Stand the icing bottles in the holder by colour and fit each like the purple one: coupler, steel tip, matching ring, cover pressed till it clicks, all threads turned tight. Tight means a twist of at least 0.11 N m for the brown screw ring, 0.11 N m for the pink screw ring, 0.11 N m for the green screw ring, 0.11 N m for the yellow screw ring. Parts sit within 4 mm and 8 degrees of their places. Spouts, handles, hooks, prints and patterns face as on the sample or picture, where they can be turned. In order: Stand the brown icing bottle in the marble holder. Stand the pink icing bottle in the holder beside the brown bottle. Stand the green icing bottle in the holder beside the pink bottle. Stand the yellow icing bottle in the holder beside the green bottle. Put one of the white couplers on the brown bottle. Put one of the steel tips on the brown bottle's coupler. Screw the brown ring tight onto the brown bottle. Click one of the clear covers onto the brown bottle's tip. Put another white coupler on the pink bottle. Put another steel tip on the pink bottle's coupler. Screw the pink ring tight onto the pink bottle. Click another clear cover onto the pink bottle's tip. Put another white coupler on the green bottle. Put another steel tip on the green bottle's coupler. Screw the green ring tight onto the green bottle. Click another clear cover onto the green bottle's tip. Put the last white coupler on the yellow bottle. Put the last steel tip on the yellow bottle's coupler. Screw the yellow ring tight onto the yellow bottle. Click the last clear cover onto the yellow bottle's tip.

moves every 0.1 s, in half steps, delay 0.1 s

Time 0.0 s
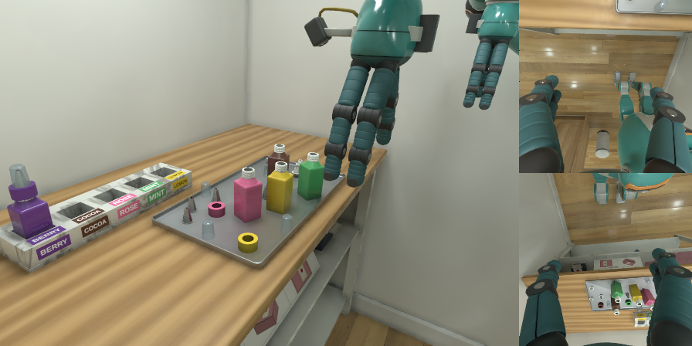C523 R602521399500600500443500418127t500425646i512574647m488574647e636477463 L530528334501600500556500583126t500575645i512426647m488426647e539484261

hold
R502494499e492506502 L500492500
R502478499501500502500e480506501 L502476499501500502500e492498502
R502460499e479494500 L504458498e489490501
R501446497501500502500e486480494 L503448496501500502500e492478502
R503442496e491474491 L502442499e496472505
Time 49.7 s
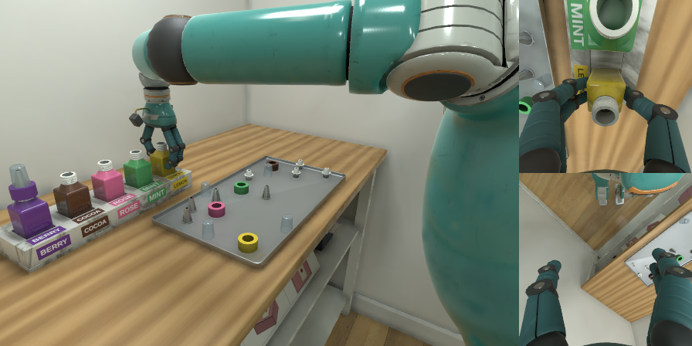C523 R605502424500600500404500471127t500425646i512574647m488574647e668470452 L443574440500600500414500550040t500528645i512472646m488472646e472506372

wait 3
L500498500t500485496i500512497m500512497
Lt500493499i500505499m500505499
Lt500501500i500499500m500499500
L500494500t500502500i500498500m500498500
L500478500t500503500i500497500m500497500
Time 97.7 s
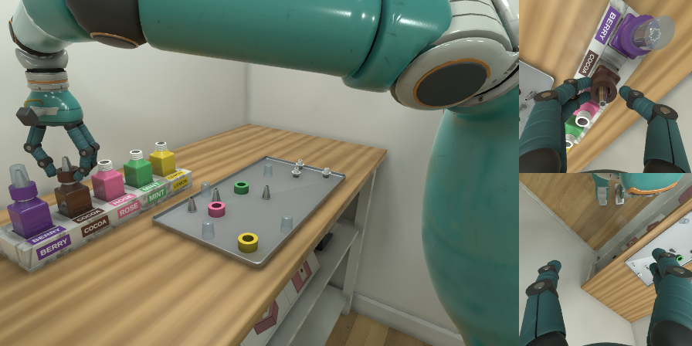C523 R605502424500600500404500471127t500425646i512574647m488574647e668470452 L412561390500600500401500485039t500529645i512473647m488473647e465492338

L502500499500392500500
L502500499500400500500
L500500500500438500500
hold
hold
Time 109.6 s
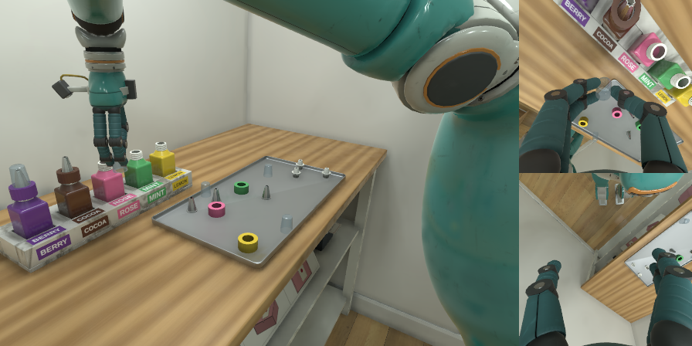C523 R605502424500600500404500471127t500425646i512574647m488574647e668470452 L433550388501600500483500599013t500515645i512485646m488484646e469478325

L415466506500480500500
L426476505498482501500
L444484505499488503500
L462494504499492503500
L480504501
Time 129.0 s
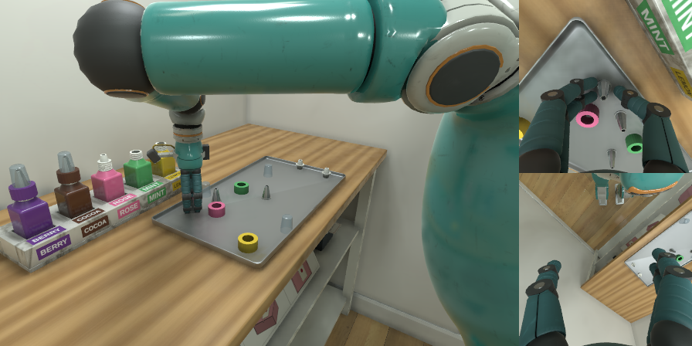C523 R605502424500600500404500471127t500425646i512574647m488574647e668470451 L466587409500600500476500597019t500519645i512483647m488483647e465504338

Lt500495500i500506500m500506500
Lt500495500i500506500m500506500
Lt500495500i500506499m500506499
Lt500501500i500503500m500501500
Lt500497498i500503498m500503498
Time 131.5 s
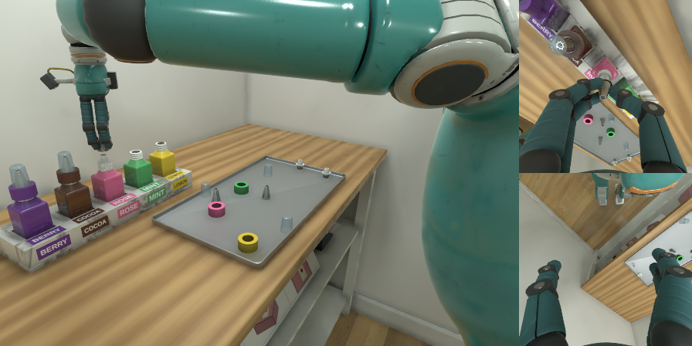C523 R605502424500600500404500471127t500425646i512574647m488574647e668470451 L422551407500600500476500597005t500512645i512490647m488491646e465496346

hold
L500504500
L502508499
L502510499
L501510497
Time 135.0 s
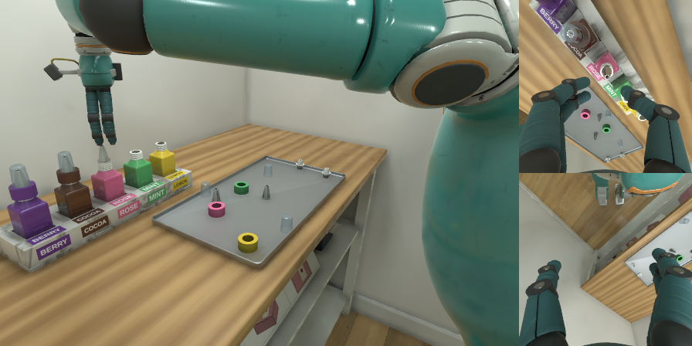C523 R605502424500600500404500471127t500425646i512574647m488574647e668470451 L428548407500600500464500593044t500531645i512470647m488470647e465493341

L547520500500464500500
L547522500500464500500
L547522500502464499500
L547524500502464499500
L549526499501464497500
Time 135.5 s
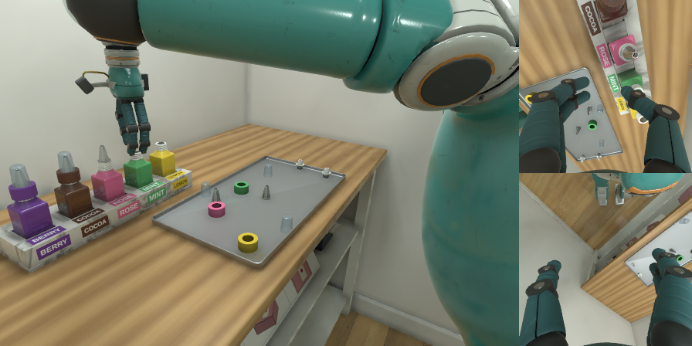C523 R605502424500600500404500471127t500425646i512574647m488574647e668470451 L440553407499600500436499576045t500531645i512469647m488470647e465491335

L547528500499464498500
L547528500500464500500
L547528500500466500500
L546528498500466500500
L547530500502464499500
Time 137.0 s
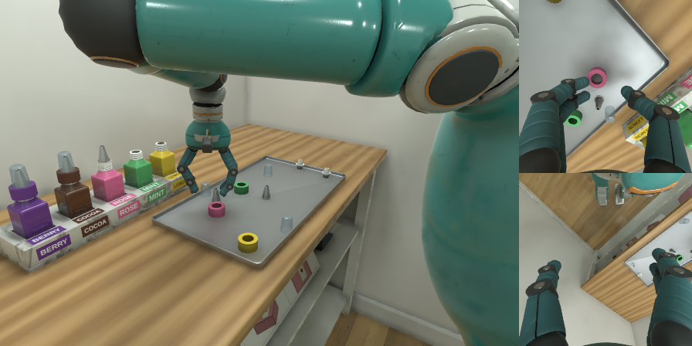C523 R605502424500600500404500471127t500425646i512574647m488574647e668470451 L478577406500600500400500490045t500531645i512469647m488470647e465498336

L509506500
hold
L500500500
hold
L499502498
L499512498
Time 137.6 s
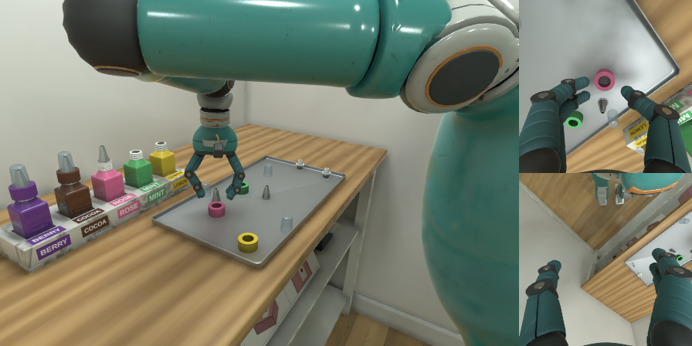C523 R605502424500600500404500471127t500425646i512574647m488574647e668470451 L480578406500600500401500486045t500531645i512469647m488470647e465499336

L499524498
L500534500
L500534500
L500528500
L500520500
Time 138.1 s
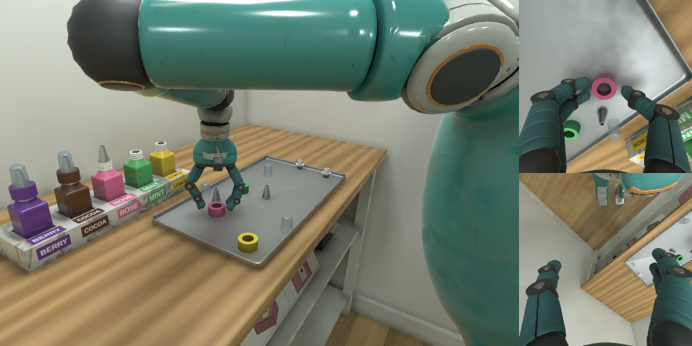C523 R605502424500600500404500471127t500425646i512574647m488574647e668470451 L480586406500600500401500486045t500531645i512469647m488470647e465503337

hold
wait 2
Lt500495500i500505500m500505500
hold
Lt500495500i500505500m500505500
Lt500495500i500505500m500505500
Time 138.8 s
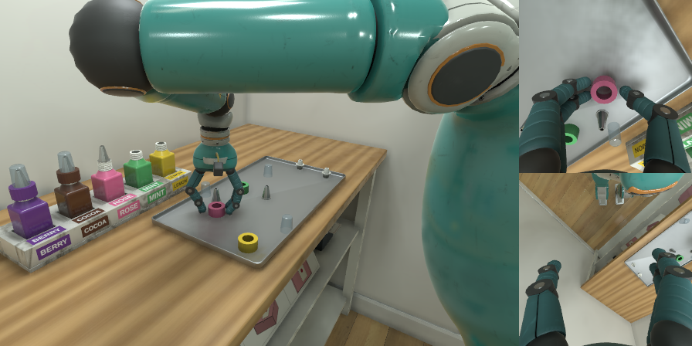C523 R605502424500600500404500471127t500425646i512574647m488574647e668470451 L480587406500600500401500486037t500527645i512473647m488474647e465504337

Lt500495500i500505500m500505500
Lt500495500i500505500m500505500
Lt500498499i500502499m500502499
Lt500493497i500505498m500505498
Lt500488496i500509497m500509497
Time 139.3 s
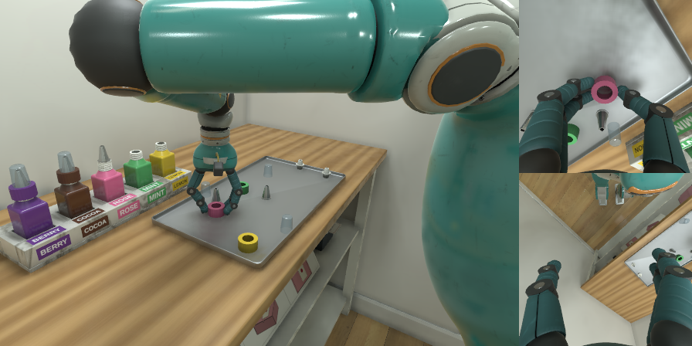C523 R605502424500600500404500471127t500425646i512574647m488574647e668470451 L480587406500600500401500486031t500525646i512476647m488477647e465504337

Lt500486495i500510497m500510497
L497490499502498499500t500487496
L496472500i500510497m500510497
L482452500500492500500
L462438500500484500500
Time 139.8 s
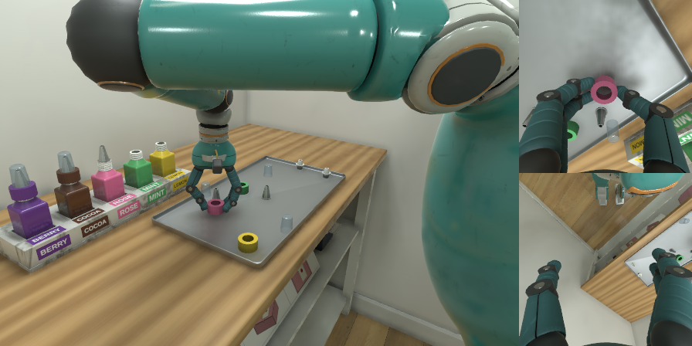C523 R605502424500600500404500471127t500425646i512574647m488574647e668470451 L479583406500600500401500485029t500523645i512477646m488477646e465500336

L441430499500476500500
L428426500500472500500
L420428499500468500500
L416430499500466500500
L414434500500466500500
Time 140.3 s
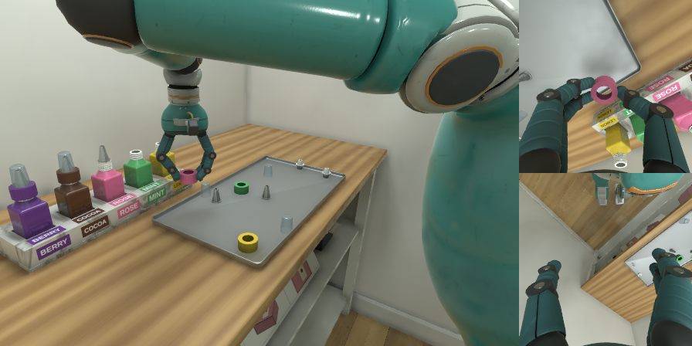C523 R605502424500600500404500471127t500425646i512574647m488574647e668470451 L461564406500600500408500460028t500523645i512477646m488477646e466490332

L410436500500464500500
L408444501500464500500
L407450499500464500500
L411460499500464500500
L420472499498468501500
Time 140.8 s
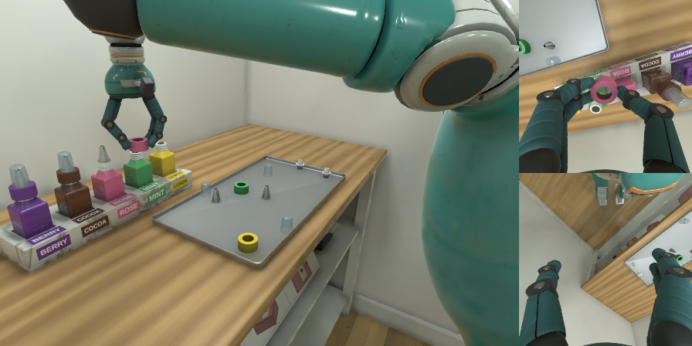C523 R605502424500600500404500471127t500425646i512574647m488574647e668470451 L436548406501600501426501432028t500523645i512477646m488477646e465491338

L435486500498474501500
L453494500499480503500
L472504499501488502500
L488512499
L497514499
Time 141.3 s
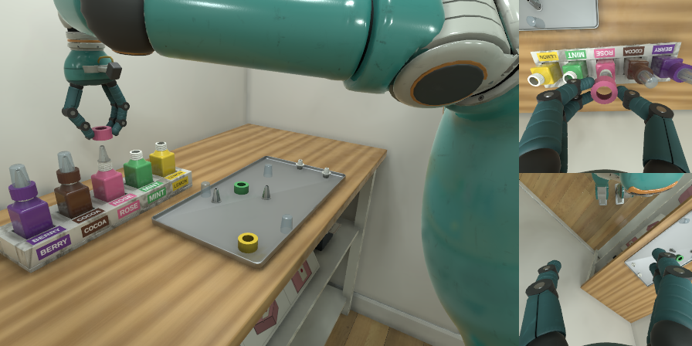C523 R605502424500600500404500471127t500425646i512574647m488574647e668470451 L423546406500600501440501420028t500523645i512477646m488477646e465495345

hold
hold
hold
L499512503
L497526504498500501500
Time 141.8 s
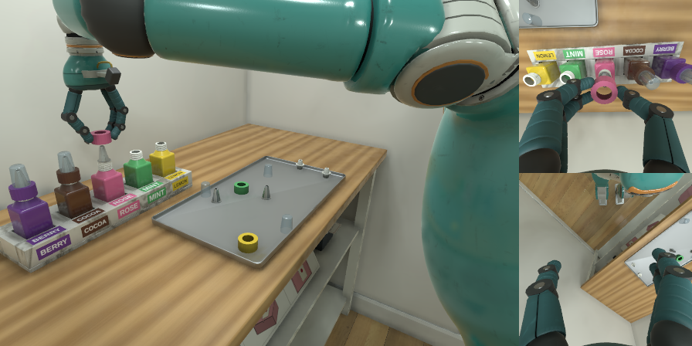C523 R605502424500600500404500471127t500425646i512574647m488574647e668470451 L423547406500600501440501420028t500523645i512477646m488477646e465495345

L496534502
L498532501
L500532500
L500532500
L500528500
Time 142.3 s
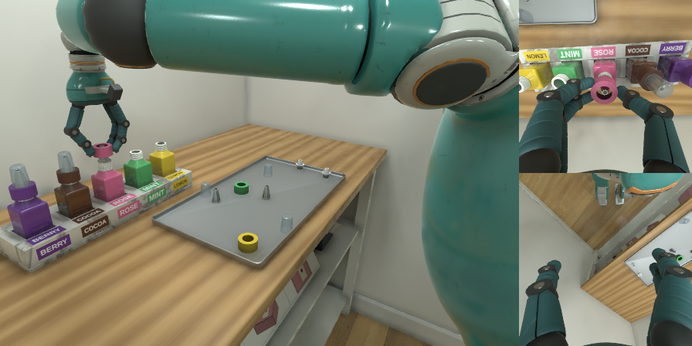C523 R605502424500600500404500471127t500425646i512574647m488574647e668470451 L422556406500600500440500420028t500523645i512477646m488477646e465499345

L500520500
L500510500
hold
hold
hold
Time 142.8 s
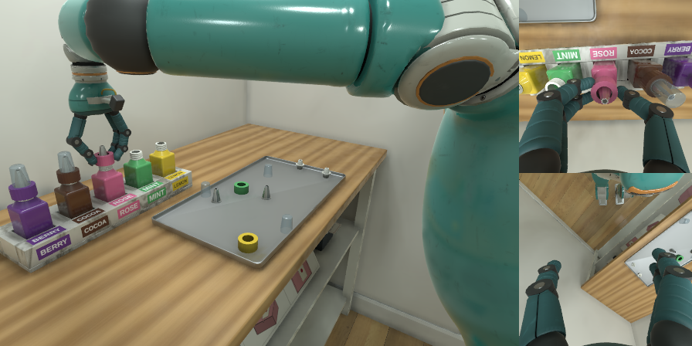C523 R605502424500600500404500471127t500425646i512574647m488574647e668470451 L422559406500600500440500420028t500523645i512477646m488478646e465499345

L500506500500546500500t500482494i500514496m500514496
L500506500500592500500t500480492i500516495m500516495
L497506499500610500500
L498506501497612499500
L500506500498612501500m500517495
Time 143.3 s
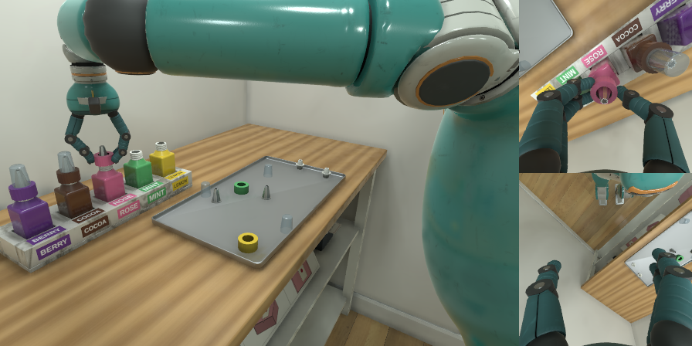C523 R605502424500600500404500471127t500425646i512574647m488574647e668470452 L422559407500600500402500481027t500522645i512478646m488478646e465500345

L500506500498612501500
L499506498498612501500
L499506498498614501500
L499506498498612501500
L499506498498612501500
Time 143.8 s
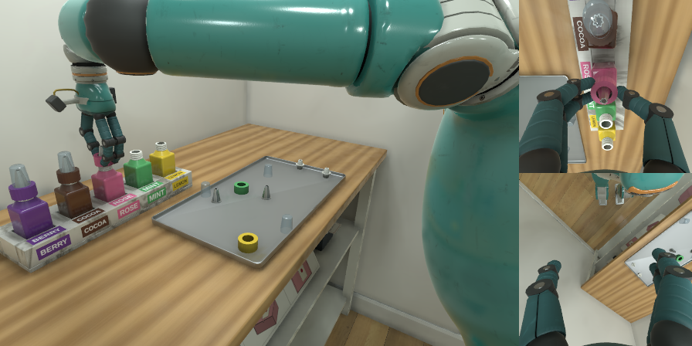C523 R605502424500600500404500471127t500425646i512574647m488574647e668470451 L422559407500600500433499575027t500522645i512478646m488478646e465500345

L500506500498612501500
L500506500498612501500
L499506498497614499500
L497506499499612498500
L497506499500612500500
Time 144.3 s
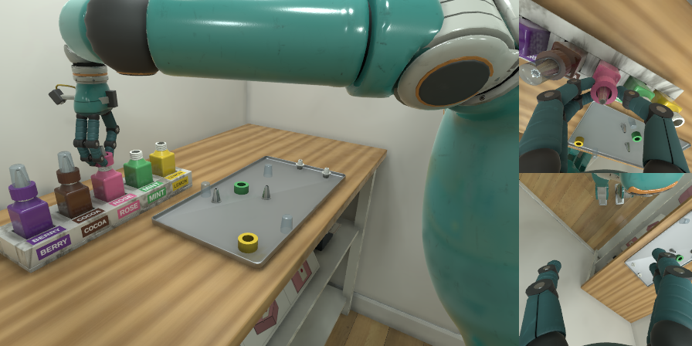C523 R605502424500600500404500471127t500425646i512574647m488574647e668470451 L422559407500600500530500595027t500522645i512478646m488478646e465500345

L499506498498612501500
L499506498498612501500
L497506499500612500500
L497506499500612500500
L497506499498612501500
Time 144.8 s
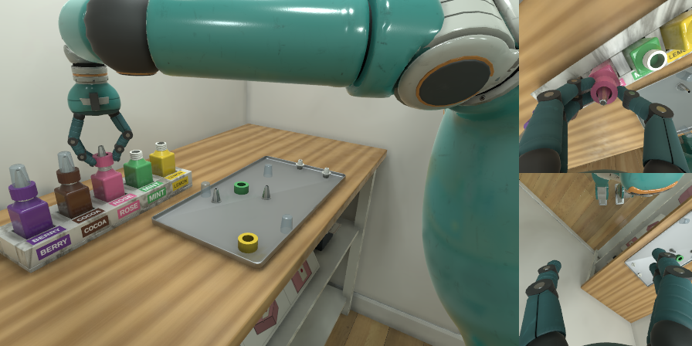C523 R605502424500600500404500471127t500425646i512574647m488574647e668470451 L423559407500600500597500523027t500522645i512478646m488478646e465500345

L497506499498612501500
L498506501500612500500
L497506499500612500500
L497506499498604501500
L497506499498566501500
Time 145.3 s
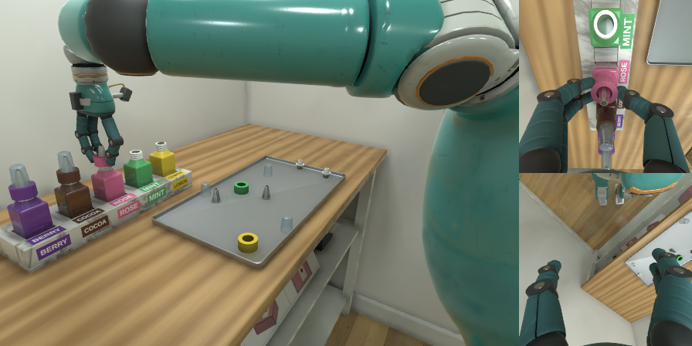C523 R605502424500600500404500471127t500425646i512574647m488574647e668470451 L423559406500600500571500430027t500522645i512478646m488478646e465500345

L498506501500526500500
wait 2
L497504499t500485495i500512497m500512497
Lt500495499i500504499m500504499
Lt500501500i500499500m500499500
L498504501500492500500t500502500i500498500m500498500
L498506501500454500500t500503500i500497500m500497500
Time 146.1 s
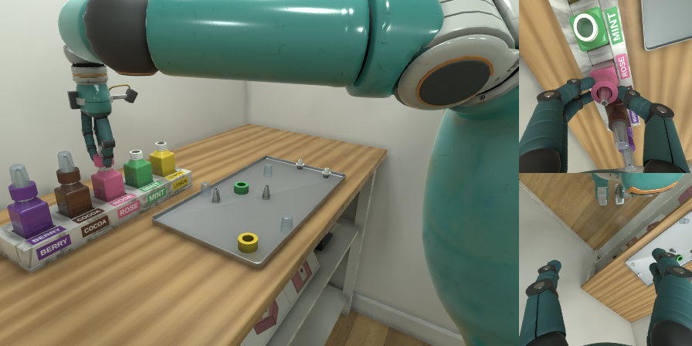C523 R605502424500600500404500471127t500425646i512574647m488574647e668470451 L422559406500600500563500423030t500524645i512477646m488477646e465500345

L500504500500414500500i500497500m500497500
L500502500500394500500
L500500500500390500500
L501500502500388500500
L499500503501390502500
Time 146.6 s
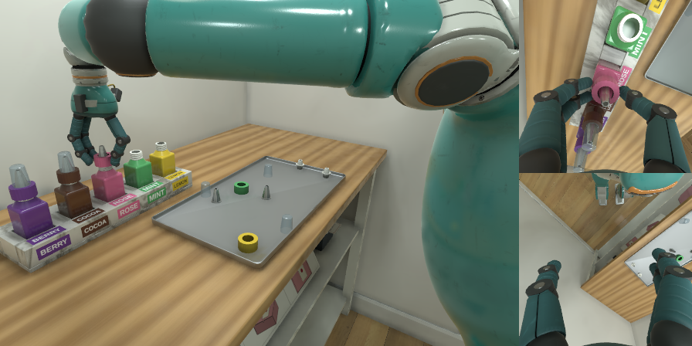C523 R605502424500600500404500471127t500425646i512574647m488574647e668470451 L422560406500600500600500496036t500527645i512474646m488474646e465500345

L498500501501390502500
L500500500502390499500
L500500500502390499500
L500500500500388500500
L499500498500388500500
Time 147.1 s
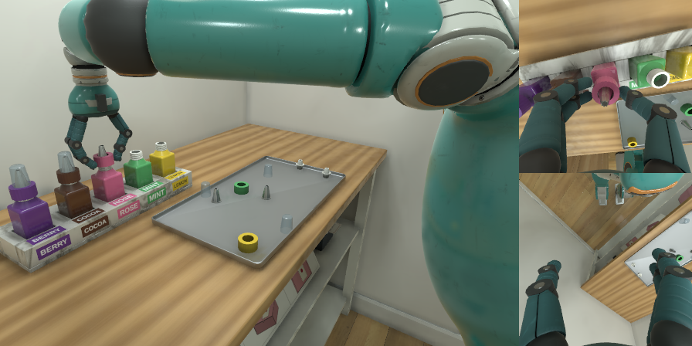C523 R605502424500600500404500471127t500425646i512574647m488574647e668470451 L422560407500600500555500583036t500527645i512473646m488474646e465500345

L500502500500388500500
L498502501500390500500
L498500501500390500500
L500500500500390500500t500501500m500499500
L500500500500390500500i500499500
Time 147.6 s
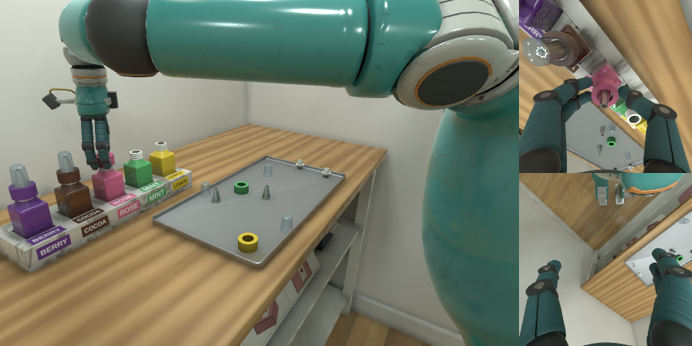C523 R605502424500600500404500471127t500425646i512574647m488574647e668470451 L422560407500600500456500590036t500527645i512473646m488474646e465500346

L499500498500390500500
L500500500500390500500t500501500m500499500
L502500499501390502500
L502500499501388502500
L499500498502388499500
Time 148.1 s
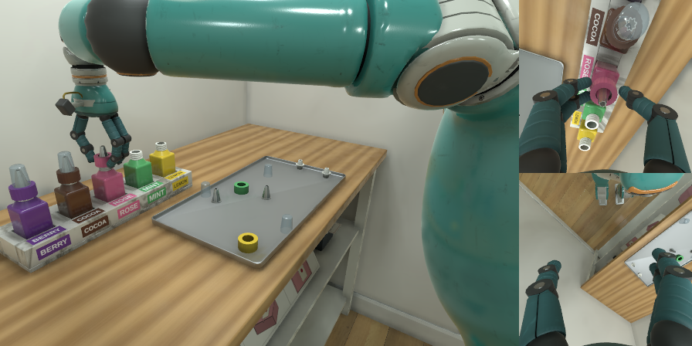C523 R605502424500600500404500471127t500425646i512574647m488574647e668470451 L422560407499600500400499509039t500528645i512473646m488473646e465500345

L500500500502388499500
L500502500500390500500
L500500500500396500500
L500500500500434500500
L500500500500476500500
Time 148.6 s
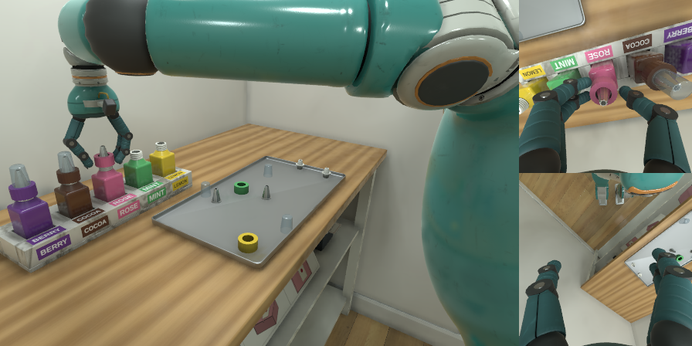C523 R605502424500600500404500471127t500425646i512574647m488574647e668470451 L422560406500600500437500422039t500528645i512473646m488472646e465500345

hold
hold
L502496499t500497500i500504500m500504500
L502494499t500496500m500505500
Lt500496500i500504500
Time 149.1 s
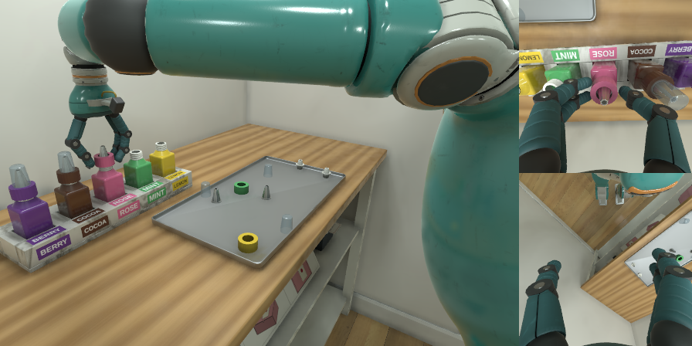C523 R605502424500600500404500471127t500425646i512574647m488574647e668470451 L422560406500600500440500420034t500526645i512475646m488475646e465499345

Lt500496500i500504500m500505500
Lt500501500i500504500m500500501
L500500500500508500500t500499500i500501500m500501500
L500500500500546500500t500491498i500505499m500507498
L498500501500586500500t500483494i500511496m500513495
L498500501500606500500m500512496
